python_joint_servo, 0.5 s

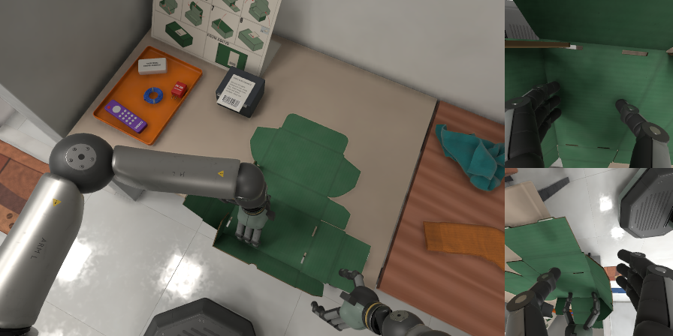R joints 106 69 -125 122 -46 4 -33, 451 -235 60, 14 42 -90, -99 14 -9, 86, tips 0 -53 145, 23 51 147, 0 50 147, -23 51 147. L joints 94 14 -112 86 -62 9 -16, 536 12 22, -3 -14 -99, 100 1 -3, 85, tips 0 51 146, 23 -51 147, 0 -51 147, -23 -51 146. Torso joints 680. Base. Camera 346 -41 942, 33 14 -93, 44 -90 2
right.servo_j([1.846, 1.199, -2.179, 2.128, -0.794, 0.069, -0.572])
right.gripper.move(0.086)
right.move_thumb(0.000, -0.053, 0.145)
right.move_index(0.023, 0.051, 0.147)
right.move_middle(0.000, 0.050, 0.147)
right.move_ring(-0.023, 0.051, 0.147)
left.servo_j([1.637, 0.237, -1.956, 1.494, -1.083, 0.159, -0.281])
left.gripper.move(0.085)
left.move_thumb(0.000, 0.051, 0.146)
left.move_index(0.023, -0.051, 0.147)
left.move_middle(0.000, -0.051, 0.147)
left.move_ring(-0.023, -0.051, 0.146)
torso.move(0.680)
base.move(0.000, 0.000, 0.000)

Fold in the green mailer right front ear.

right.servo_j([1.784, 1.076, -2.125, 1.997, -0.742, -0.016, -0.486])
right.move_index(0.023, 0.052, 0.147)
right.move_middle(0.000, 0.051, 0.147)
right.move_ring(-0.023, 0.050, 0.147)
left.servo_j([1.609, 0.233, -1.967, 1.464, -1.063, 0.172, -0.305])
left.gripper.move(0.091)
left.move_thumb(0.000, 0.058, 0.146)
left.move_index(0.023, -0.048, 0.149)
torso.move(0.679)
